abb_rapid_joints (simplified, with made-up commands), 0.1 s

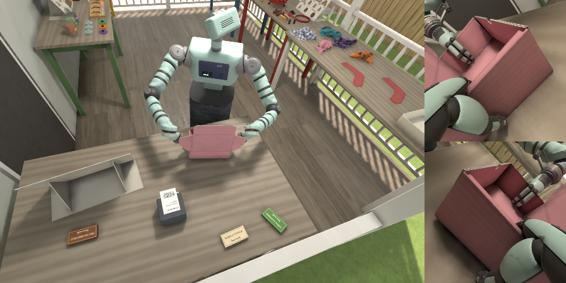R joints 69 35 -51 67 124 -87 -41, 556 -76 826, 0 1 -100, -19 98 0, 42, tips 12 18 105, 17 72 105, 3 73 106. L joints 43 43 -27 95 104 -90 -16, 506 166 815, 0 0 -100, -22 98 0, 6, tips 12 -38 104, 18 -56 105, 4 -56 105. Torso joints 205. Base. Camera 1263 75 1839, -61 -2 -79, -12 99 7
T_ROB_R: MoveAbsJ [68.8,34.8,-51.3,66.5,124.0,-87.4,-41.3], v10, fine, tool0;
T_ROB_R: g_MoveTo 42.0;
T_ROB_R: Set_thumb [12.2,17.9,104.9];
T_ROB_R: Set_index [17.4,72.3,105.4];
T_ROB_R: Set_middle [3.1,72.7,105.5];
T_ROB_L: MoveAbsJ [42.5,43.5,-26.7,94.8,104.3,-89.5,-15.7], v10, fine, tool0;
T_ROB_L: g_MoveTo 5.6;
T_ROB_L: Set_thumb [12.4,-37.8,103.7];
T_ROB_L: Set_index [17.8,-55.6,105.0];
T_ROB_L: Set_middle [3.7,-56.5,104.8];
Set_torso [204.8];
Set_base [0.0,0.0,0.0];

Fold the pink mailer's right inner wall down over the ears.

T_ROB_R: MoveAbsJ [69.7,34.4,-53.2,66.5,124.0,-85.6,-41.1], v80, fine, tool0;
T_ROB_R: g_MoveTo 31.0;
T_ROB_R: Set_thumb [12.3,18.4,104.9];
T_ROB_R: Set_index [17.4,60.5,104.4];
T_ROB_R: Set_middle [4.1,61.9,103.6];
T_ROB_L: MoveAbsJ [42.0,43.4,-26.4,94.5,104.3,-89.2,-16.6], v20, fine, tool0;
T_ROB_L: g_MoveTo 0.0;
T_ROB_L: Set_thumb [14.8,-46.8,100.1];
T_ROB_L: Set_index [18.1,-51.0,103.2];
T_ROB_L: Set_middle [3.7,-54.8,104.2];
